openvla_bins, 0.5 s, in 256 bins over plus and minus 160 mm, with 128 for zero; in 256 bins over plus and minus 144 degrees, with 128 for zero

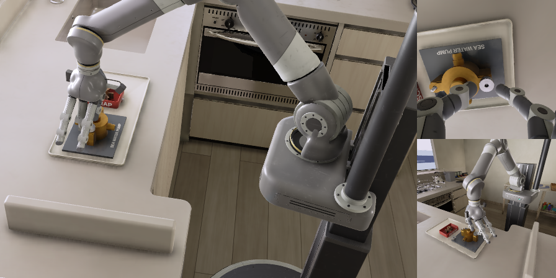R -336 -53 1596, -12 74 66, -28 61 -74, 30, tips 0 -27 176, 30 122 159, 0 25 178, -30 122 158. Camera 1150, 11 -74 -66

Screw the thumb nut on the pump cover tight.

127 133 133 134 89 94 51 128 128 128 128 128 128 128 128 128 128 129 128
